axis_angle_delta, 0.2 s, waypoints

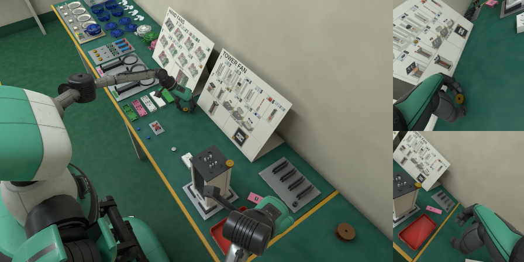R 447 -359 333, 0 0 -100, 98 18 0, 33, tips 15 23 124, 23 71 125, 6 71 125, -10 40 66, -22 39 59. L 628 323 15, 0 0 -100, -70 71 0, 33, tips 15 -23 124, 24 -71 125, 6 -71 125, -10 -40 66, -22 -39 60. Base. Camera 214 -474 985, 31 53 -79, 84 -55 -4

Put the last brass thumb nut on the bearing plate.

right position: 0.0 0.0 0.0; gripper: 3.3; thumb: 0.0 0.0 0.0; middle: 0.0 0.0 0.0; ring: 0.0 0.0 -0.1; little: 0.1 0.0 0.0
left position: 0.1 0.1 0.2; rotation: -0.68 -0.73 -0.07 0.3; gripper: 2.4; thumb: 0.0 -0.5 0.0; index: 0.0 0.4 0.0; middle: 0.0 0.4 0.0; ring: -0.1 0.0 0.0; little: 0.0 0.0 0.1
